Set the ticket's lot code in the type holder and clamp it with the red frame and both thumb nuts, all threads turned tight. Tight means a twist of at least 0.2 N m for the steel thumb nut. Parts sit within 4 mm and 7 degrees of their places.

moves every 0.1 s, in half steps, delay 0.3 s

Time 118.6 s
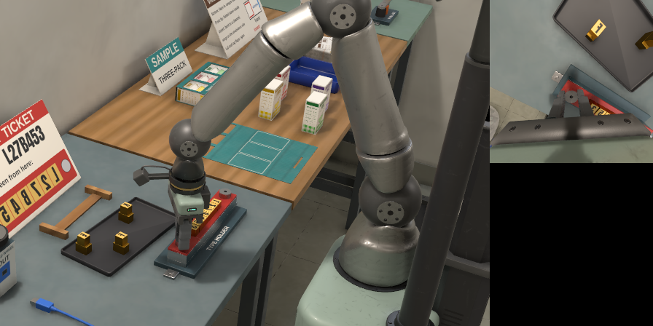C531 R490742573500600500474500597023e549614572

R502500498500610500500
R502500498500610500500
R502500498500610500500
R502500498500610500500
R502500498500610500500
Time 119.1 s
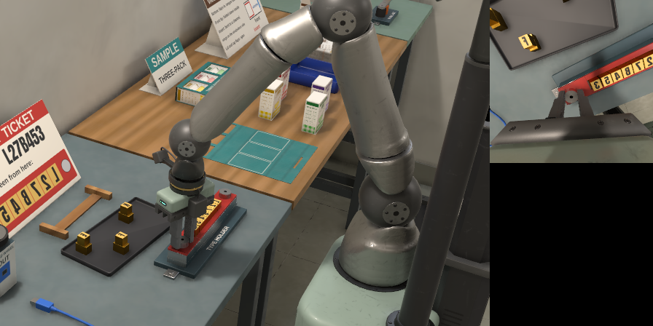C531 R490742573500600500570500571023e548614567

R500500498500610500500
R500500498500610500500
R500500498500610500500
R500500498500610500500
R500500500500608500500
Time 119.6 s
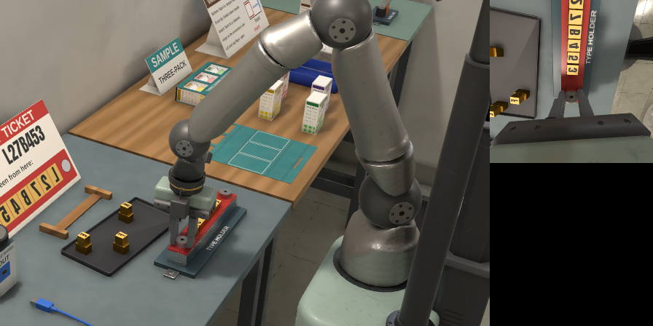C531 R490742573500600500593500464023e548615562

R500500500500602500500
R500500500500564500500
hold
hold
hold
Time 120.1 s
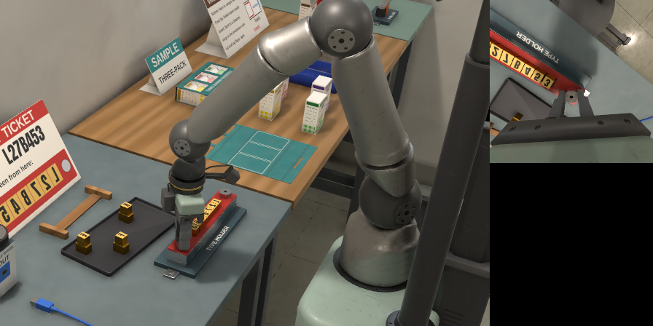C531 R490742573500600500528500404023e547616555

R500500500500500500510
hold
hold
hold
R500500500500474500500
R500500500500430500500
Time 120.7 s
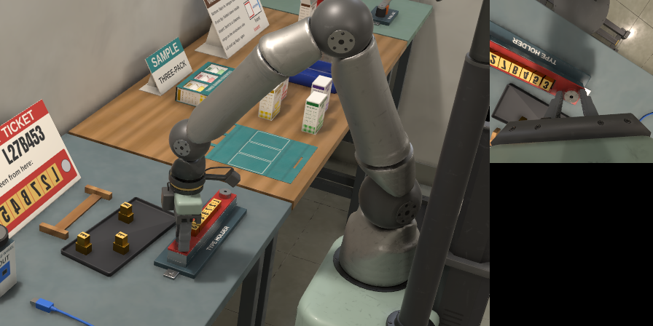C531 R490742573500600500519500402033e547616555

R500500500500402500500
R500500500500392500500
R500500500500390500500
R500500500500390500500
R500500500500390500500
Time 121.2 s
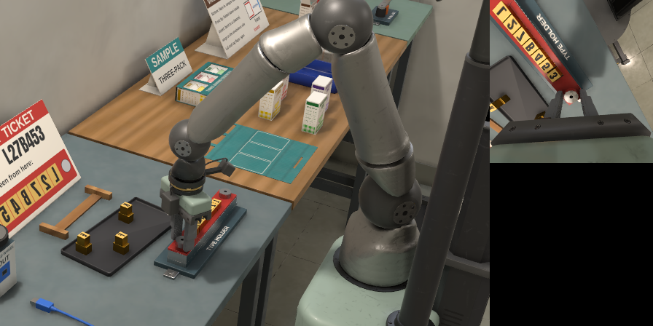C531 R490742573500600500568500426033e548615558

R500500500500390500500
R500500500500390500500
R500500500500392500500
R500500500500392500500
R500500500500390500500
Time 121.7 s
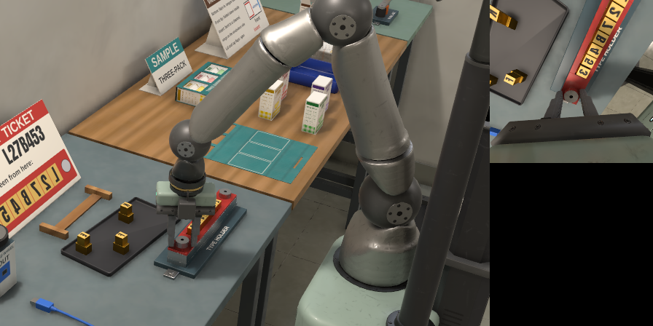C531 R490742573500600500599500512033e548615564

R500500500500390498500
R500500500500390498500
R500500500500390500500
R500500500500392500500
R500500500500392500500
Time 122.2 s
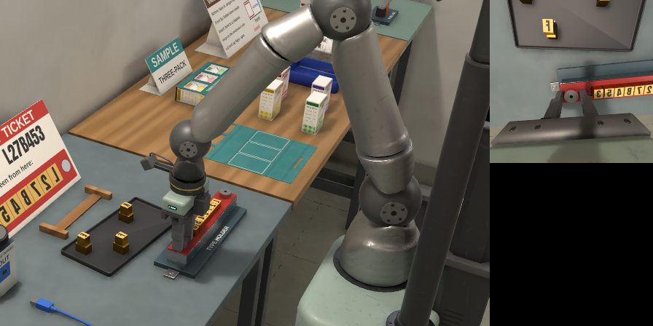C531 R490742573500600501530500596033e548614569

R500500500500390500500
R500500500500390500500
R500500500500390498500
R500500500500390498500
R500500500500390500500e501502515
